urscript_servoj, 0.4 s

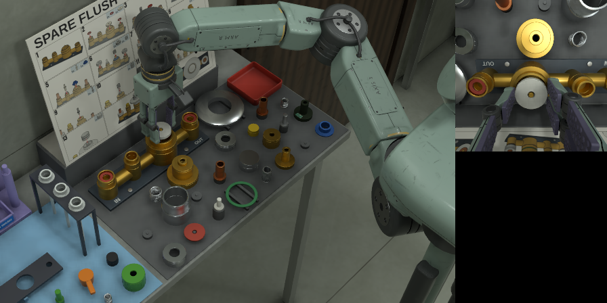R joints 31 104 -79 94 -75 100 -115, 718 157 102, 0 0 -100, -2 100 0, 41. Torso joints 570. Camera -94 815 1246, 45 -47 -76, -70 -72 4
servoj([0.5431, 1.8099, -1.3758, 1.6429, -1.3142, 1.7445, -2.0153])
rq_move(167)
set_torso([0.570])

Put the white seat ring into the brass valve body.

servoj([0.5469, 1.7961, -1.3887, 1.6568, -1.3274, 1.7295, -2.0110])
rq_move(171)
